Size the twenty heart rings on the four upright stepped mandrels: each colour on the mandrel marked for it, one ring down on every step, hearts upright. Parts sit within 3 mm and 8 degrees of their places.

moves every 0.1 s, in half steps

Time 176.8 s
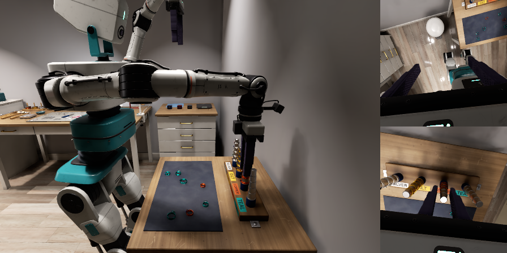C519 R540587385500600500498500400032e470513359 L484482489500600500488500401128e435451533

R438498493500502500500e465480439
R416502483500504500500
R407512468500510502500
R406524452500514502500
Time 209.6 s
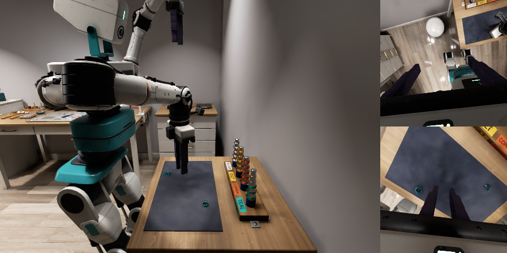C519 R487596403501600500547499412029e454512337 L484482489500600500488500401128e435451533

R429524570500482502500
R438522560502486502500
R455518543502490502500
R472512525500494500500
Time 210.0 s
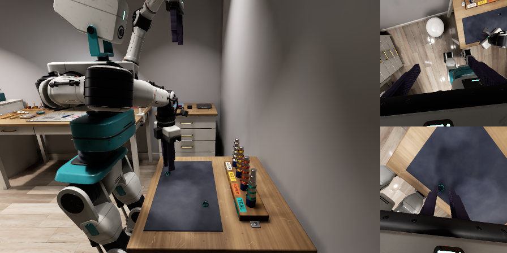C519 R475600415500600500555500416029e460515343 L484482489500600500488500401128e435451533

R486506511500496500500
hold
R500500500
hold
R500502500
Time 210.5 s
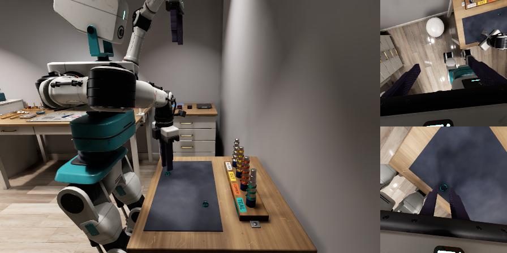C519 R474601416500600500556500417029e461515344 L484482489500600500488500401128e435451533

R502516500e503502504
R502530500500498500500
R500530500500496500500
R500524500500498500471
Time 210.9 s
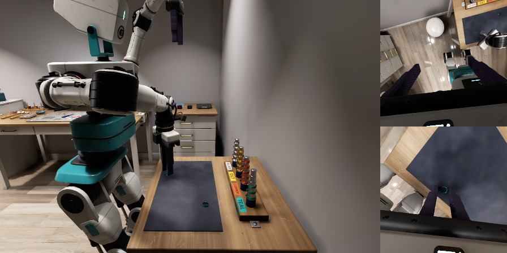C519 R474606416500600500557500418029e461517345 L484482489500600500488500401128e435451533

R500512500
hold
R500500500
R500498500
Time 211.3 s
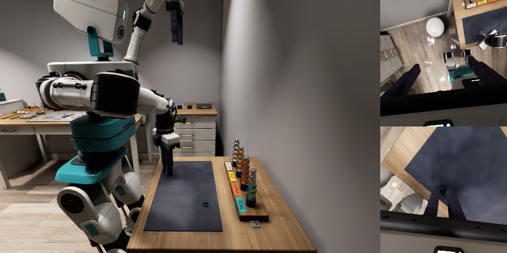C519 R474607416500600500557500418019e461518345 L484482489500600500488500401128e435451533

R500488500
R502474500
R511452492500506500500
R523434484500514500500
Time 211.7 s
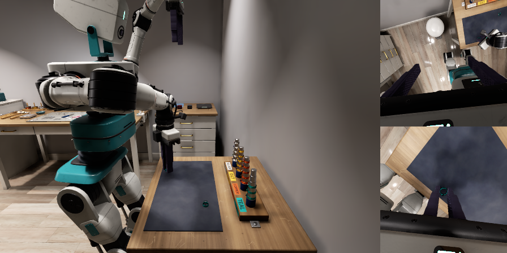C519 R475603416500600500557500418019e460515344 L484482489500600500488500401128e435451533

R543430468500518502500
R561432454500520502500e474466478
R574438446500520500500
R577446443498520500500
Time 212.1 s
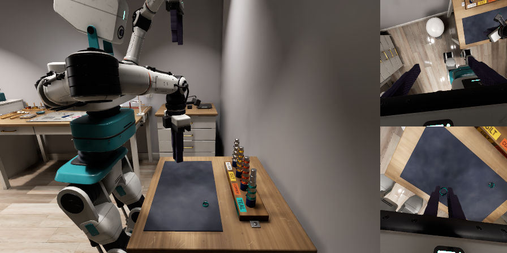C519 R488586406500600501543501410019e455508339 L484482489500600500488500401128e435451533

R581454441498522500500
R582462438500522498500
R584466438500520498500e501488504
R586470436498520498500
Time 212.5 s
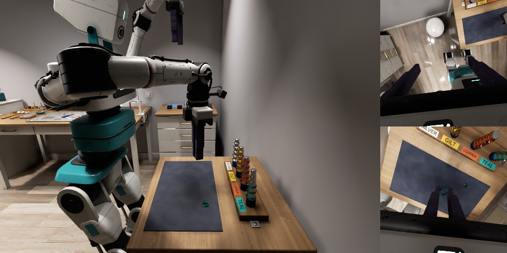C519 R506577392499600501528501404019e454506338 L484482489500600500488500401128e435451533

R586474438498522498500
R586480436498522498500
R588484435498520498500
R588490435498520498500
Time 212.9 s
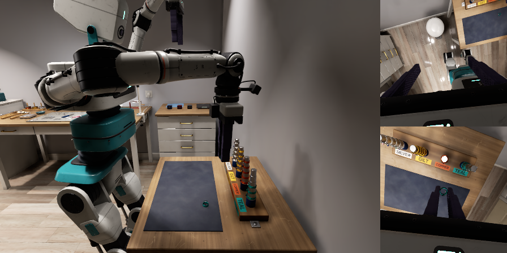C519 R522572380499600501513501401019e459506344 L484482489500600500488500401128e435450533

R581496443497518496500e535502545
R570500451497516496500e531502547
R550502464497512496500
R529504479498508498500
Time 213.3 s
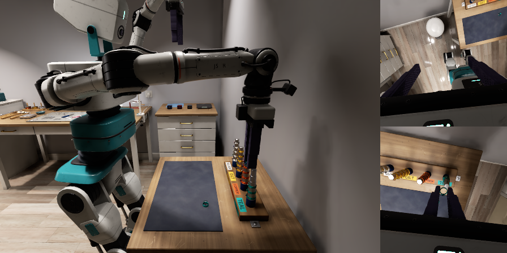C519 R539571367499600501500501400019e466508354 L484482489500600500488500401128e435450533

R514502489
hold
hold
hold
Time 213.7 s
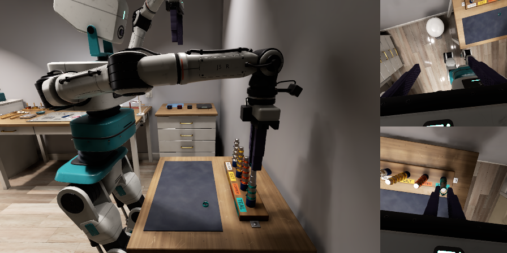C519 R541571366500600500498500400019e467508356 L484482489500600500488500401128e435450533

R500508502
R500516502
R500528500
R500536500
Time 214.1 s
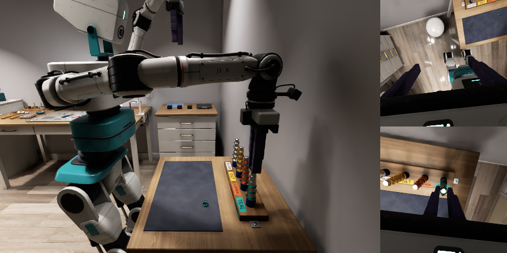C519 R541575366500600500498500400019e467510355 L484482489500600500488500401128e435450533

R498536500
R500528500
R500520500
R500514500500500500511
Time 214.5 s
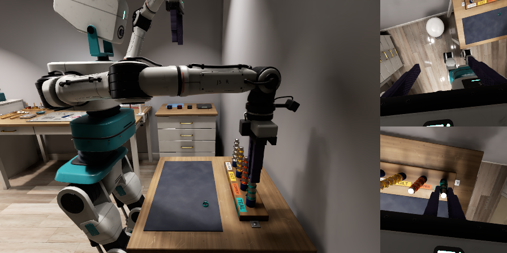C519 R541581366500600500498500400019e467513354 L484482489500600500488500401128e435450533

R500508500
hold
hold
hold
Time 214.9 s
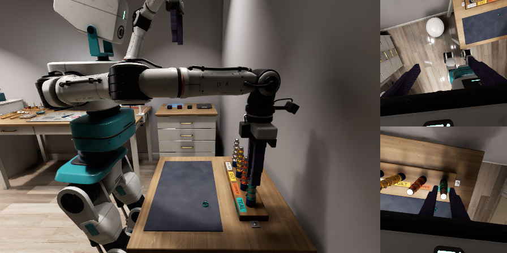C519 R541582366500600500498500400030e467513354 L484482489500600500488500401128e435450533

hold
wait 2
R488498500
R472498501500500500497
R445500502e457482443
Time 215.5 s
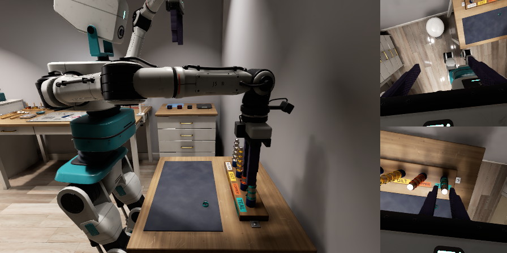C519 R538582366500600500498500400030e465513351 L484482489500600500488499401128e435450533

R425502503502508500500
R428512505502544502500
R439524509502580502500
R449534511500598502500
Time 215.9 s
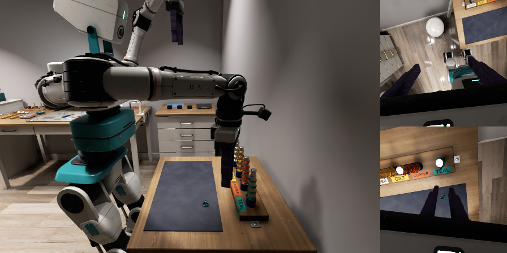C519 R523585367501600500467500406027e454511338 L484482489500600499488499401128e435450533

R455540510500600502500e478502480
R459544511502600502500
R461544511502600502500
R463542509502592502500
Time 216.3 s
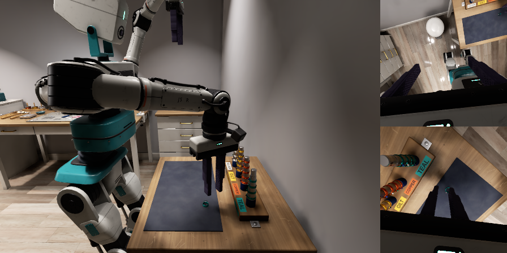C519 R513595370500600500407500463027e450513334 L484482489500600499488499401128e435451533

R469536508500580500500
R479528506500558500500e493504493
R488516502500536500500e495496497
R494506501502518500500
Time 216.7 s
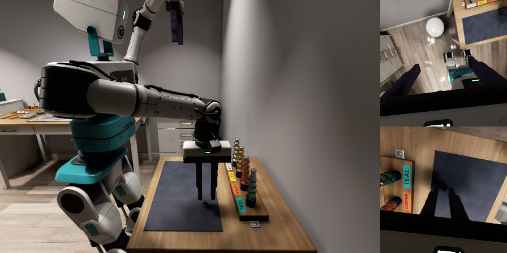C519 R509600371500600500400500501027e448514332 L484482489500600500488500401128e435450533

hold
hold
hold
R500516500
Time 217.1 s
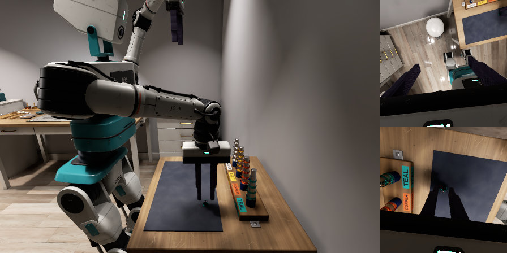C519 R509601371500600500400500502027e447514331 L484482489500600500488500401128e435451533

R500532500
R500532500
R498524500500500500473
R500512500
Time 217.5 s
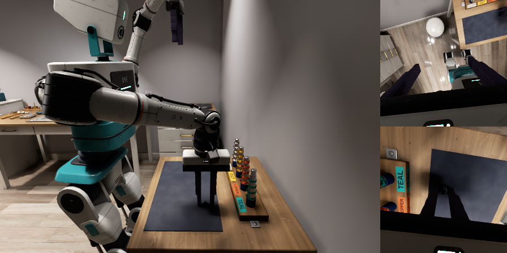C519 R508607371500600500400500502027e448517332 L484482489500600500488500401128e435451533

R500504500
hold
hold
hold
R500498500
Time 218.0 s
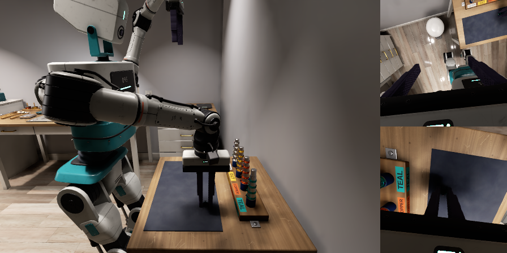C519 R508607371500600500400500502017e448517332 L484482489500600500488500401128e435451533

R500482500500496500500
R502460500500488500500
R508430499500458500500
R518406497498426500500
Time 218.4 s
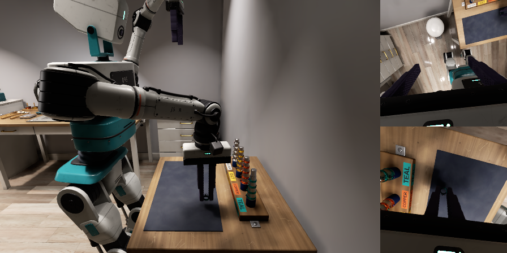C519 R509598371501600500401501486017e447514331 L484482489500600500488500401128e435451533

R531398494498412500500e511464514
R546404494500408502500e523462526
R563416491500408502500
R579428488498408500500
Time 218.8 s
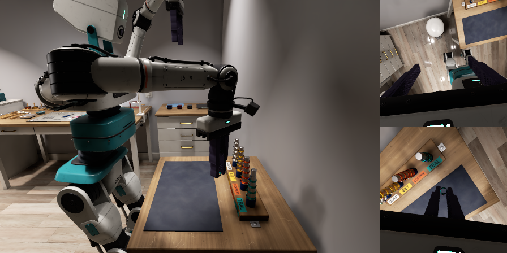C519 R517579369500600501426500433017e452507337 L484482489500600500488500401128e435450533

R587452488498412498500
R591476488498416498500
R575496486498432498500
R553508490500454498500
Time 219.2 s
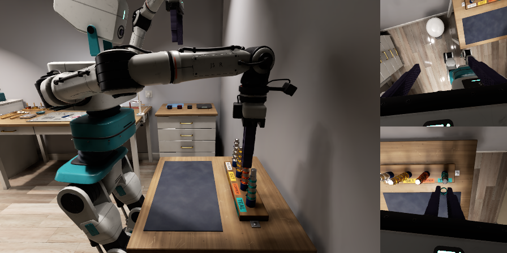C519 R537570367499600501487501401017e465508352 L484482489500600500488500401128e435450533

R530510495499474496500
R511506496497490496500
hold
hold
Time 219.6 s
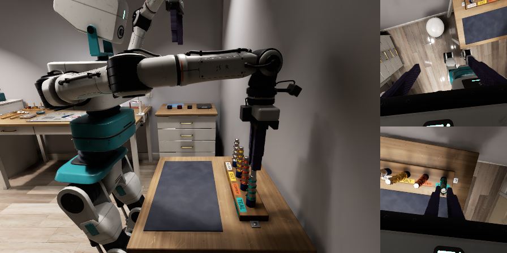C519 R541571366500600500499500400017e467509355 L484482489500600500488500401128e435450533

R500506500
R500514500
R500520500
R500524500e500504498
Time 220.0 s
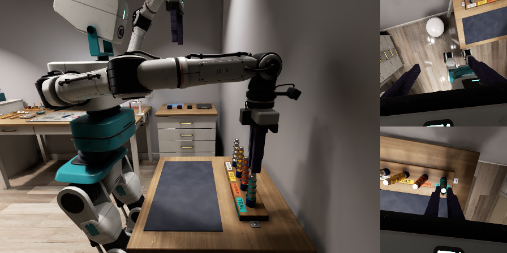C519 R541574366500600500498500400017e467510355 L484482489500600500488500401128e435450533

R500522500
R500516500500500500511
hold
R500502500
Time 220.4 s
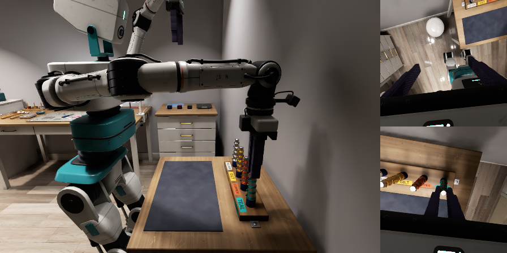C519 R541578366500600500498500400017e467511354 L484482489500600500488500401128e435451533

hold
hold
hold
hold
hold
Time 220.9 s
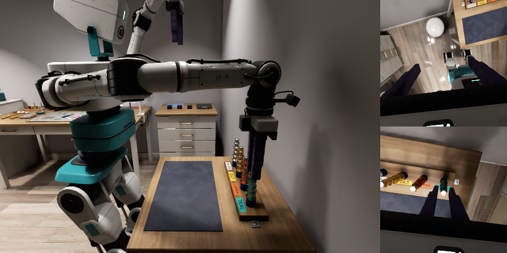C519 R541578366500600500498500400028e467511354 L484482489500600500488500401128e435451533

R482500499
R460498501500500500540
R431486500500500500540
R411472500500500500540e436474426
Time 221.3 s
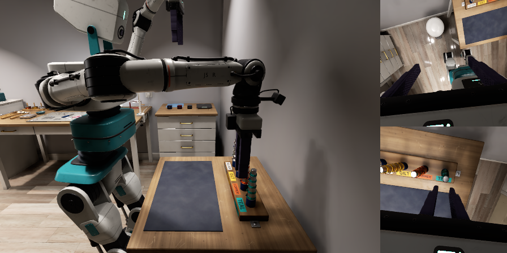C519 R530576366501600499498499400040e460509345 L484482489500600499488499401128e435451533

R409452500502500502540
R417438503502500502540
R438448503500500502540
R458466502501500504540
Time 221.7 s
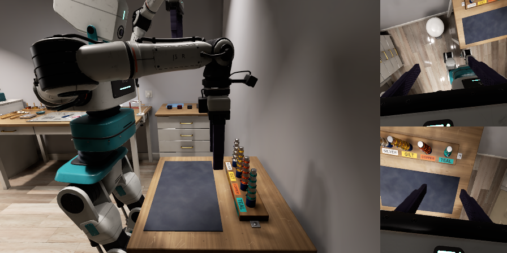C519 R515565366501600499498500400089e447504333 L484482489500600499488499401128e435451533

R480482500501500504539
hold
hold
hold
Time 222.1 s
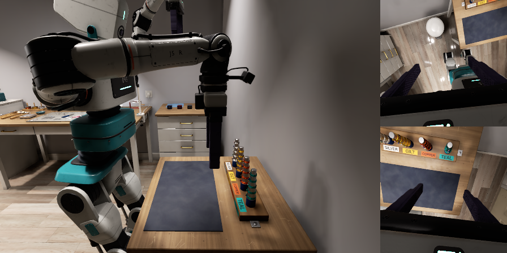C519 R512563366500600500498500400108e446503333 L484482489500600500488500401128e435451533

hold
hold
hold
hold
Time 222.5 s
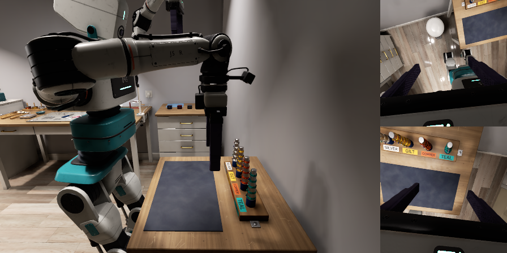C519 R512563366500600500498500400128e446503333 L484482489500600500488500401128e435450533

hold
hold
hold
hold
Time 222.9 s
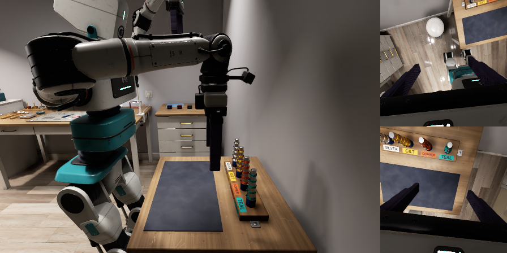C519 R512563366500600500498500400128e446503333 L484482489500600500488500401128e435450533

done
